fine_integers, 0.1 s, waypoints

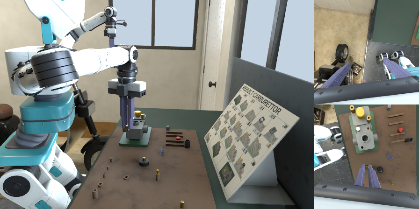R 364 -273 131, 0 0 -100, 83 -56 0, 13. L 337 414 317, 0 0 -100, 0 -100 0, 128. Base. Camera 293 -1062 455, 21 93 -29, 98 -22 2
36416,-27284,13079,-27766,-14684,24,1307,33651,41365,31750,-31411,-8,0,12800,0,0,0

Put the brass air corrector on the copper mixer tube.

39503,-21495,14154,-25170,-18757,-42,914,33652,41340,31781,-31423,-7,3,12800,-1,3,2
